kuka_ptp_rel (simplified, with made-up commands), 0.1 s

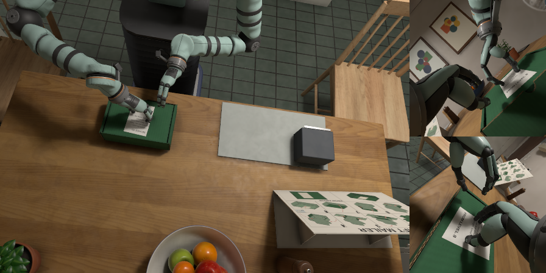R joints 58 39 -57 101 87 -66 8, 464 -18 90, 0 0 -100, 28 96 0, 40, tips 12 14 105, 18 63 105, 3 69 108. L joints 12 22 -52 127 -29 -73 81, 421 50 120, 68 -9 -73, -72 10 -68, 35, tips 13 -16 104, 17 -63 105, 3 -63 105. Torso joints 233. Base. Camera 848 133 977, -35 8 -93, -11 99 12

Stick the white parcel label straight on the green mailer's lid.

R: PTP_REL {A1 -0.41, A2 -0.23, A3 -0.13, A4 -0.34, A5 -0.41, A6 0.34, A7 -0.41}
R: GRIP(37.1)
L: PTP_REL {A1 1.79, A2 1.15, A3 5.50, A4 1.97, A5 13.33, A6 -4.91, A7 -3.98}
L: GRIP(50.2)
